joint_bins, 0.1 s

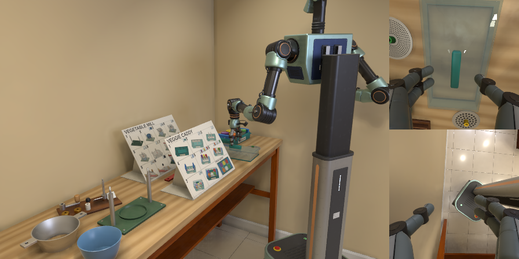R joints -43 19 138 10 -112 -116, 128 -303 1017, -29 -13 -95, -62 78 8, 68, tips 0 -43 146, 12 42 146, -12 42 147. L joints -12 18 108 20 -93 -51, 360 307 952, 2 -4 -100, -55 83 -5, 69, tips 0 44 145, 12 -42 146, -12 -42 146. Torso joints 942. Base. Camera -1201 1288 1520, 88 -40 -26, -42 -91 -3

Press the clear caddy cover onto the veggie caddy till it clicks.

128 128 128 128 128 128 139 128 128 128 128 128 128 128 128 128 128 127 125 127 130 127 133 128 124 128 128 132 128 128 131 128 128 128 128 128
